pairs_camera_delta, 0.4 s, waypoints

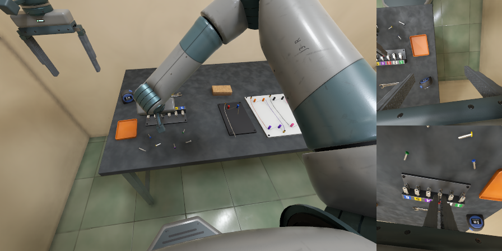R -122 -56 668, -6 8 100, -99 11 -7, 7. L -396 -197 519, 0 64 77, -98 16 -14, 128. Camera 546, 0 -64 -77

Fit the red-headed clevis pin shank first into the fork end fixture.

R: position x=+0 y=+3 z=+3 grip=-3 | L: position x=+0 y=+0 z=+0 rotation rx=+0.0 ry=+0.0 rz=+0.0
